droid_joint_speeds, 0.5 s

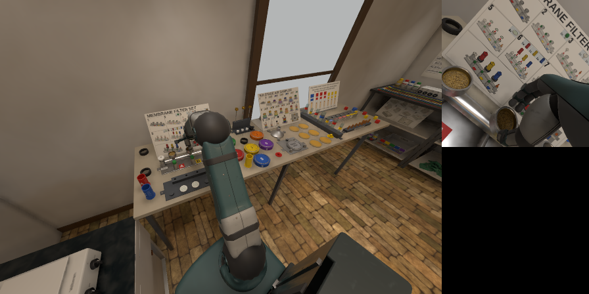R joints 15 35 92 15 0, 688 -156 100, 1 -1 -100, 96 -26 2, 43, tips 15 18 124, 24 75 126, 6 76 125. Torso joints 549. Base. Head -38 41. Camera 7 121 709, 60 -47 -65, -62 -79 0

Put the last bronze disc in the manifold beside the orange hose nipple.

[0.11, -0.47, 0.46, 0.04, 0.00, 0.47, 0.000, -0.008, 0.000, 0.000, 0.010, 0.000, 0.000, 0.008, 0.000, 0.000, 0.000, 0.000, 0.000, 0.00, 0.00]
